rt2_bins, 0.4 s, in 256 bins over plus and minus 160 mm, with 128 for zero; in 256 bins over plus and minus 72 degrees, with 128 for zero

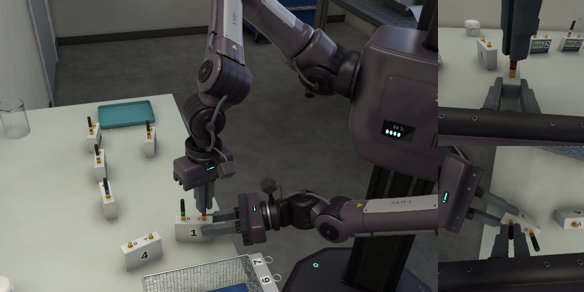R 433 -340 99, 0 0 -100, 90 -44 0, 7. L 430 -335 39, 49 -85 -21, -87 -50 0, 25. Camera 1002 8 692, -73 -40 -56, -49 87 1

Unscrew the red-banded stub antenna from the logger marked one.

0 128 128 128 127 128 207 203 128 128 128 128 128 128 254
